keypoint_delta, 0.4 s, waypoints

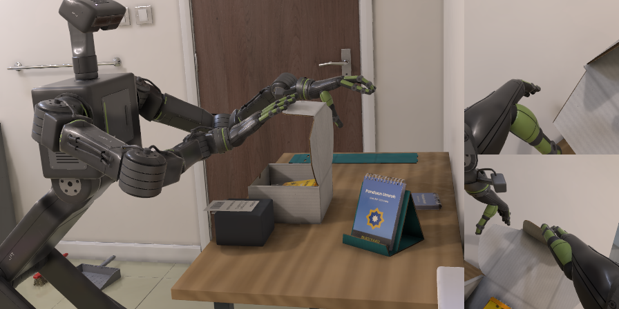R 108 348 1612, 90 44 -6, 44 -90 -3, 30, tips 56 104 75, 27 143 97, 5 154 102, -18 144 98, -40 123 85. L 310 312 1756, 64 68 -37, -58 74 34, 96, tips 16 17 120, 21 -110 123, 4 -112 122, -12 -113 119, -28 -110 98. Base. Camera 539, -2 23 97, 100 7 0

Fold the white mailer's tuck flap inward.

R510550494502496502498504502t500500500i500501499m499500500r500500499l501492507 L500499500498500500498501498t501501500i500495498m500500500r499499499 B500500500
